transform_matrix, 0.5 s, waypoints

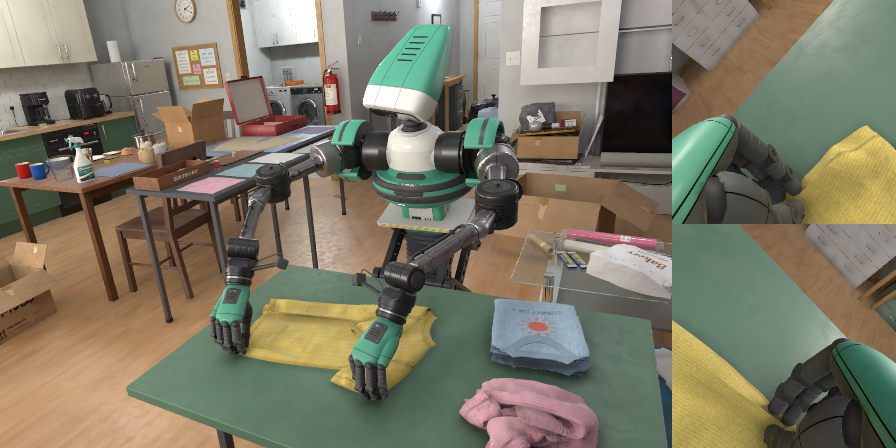R 738 -186 16, 0 1 -100, 98 22 0, 6, tips 15 36 124, 21 58 125, 4 56 125, -13 55 122, -28 60 109. L 758 138 16, 0 0 -100, -97 26 0, 3, tips 15 -36 125, 21 -54 126, 4 -56 125, -12 -54 122, -28 -56 110. Base. Camera 1429 481 628, -81 -47 -34, -47 88 -9
right matrix: -0.222 0.975 -0.001 0.738 0.975 0.222 0.009 -0.186 0.009 0.001 -1.000 0.016; gripper: 0.006; thumb: 0.015 0.036 0.124; index: 0.021 0.058 0.125; middle: 0.004 0.056 0.125; ring: -0.013 0.055 0.122; little: -0.028 0.060 0.109
left matrix: -0.260 -0.966 0.000 0.758 -0.966 0.260 0.002 0.138 -0.002 0.001 -1.000 0.016; gripper: 0.003; thumb: 0.015 -0.036 0.125; index: 0.021 -0.054 0.126; middle: 0.004 -0.056 0.125; ring: -0.012 -0.054 0.122; little: -0.028 -0.056 0.110
base: 0.000 0.000 0.000

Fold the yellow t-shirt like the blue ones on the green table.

right matrix: -0.222 0.975 -0.004 0.733 0.975 0.222 0.009 -0.188 0.010 -0.002 -1.000 0.012; gripper: 0.000; thumb: 0.015 0.042 0.125; index: 0.021 0.048 0.125; middle: 0.004 0.047 0.125; ring: -0.013 0.047 0.122; little: -0.028 0.051 0.109
left matrix: -0.260 -0.966 -0.006 0.753 -0.966 0.259 0.005 0.140 -0.003 0.007 -1.000 0.013; gripper: 0.000; thumb: 0.015 -0.044 0.125; index: 0.021 -0.048 0.125; middle: 0.004 -0.049 0.125; ring: -0.012 -0.047 0.121; little: -0.028 -0.050 0.109
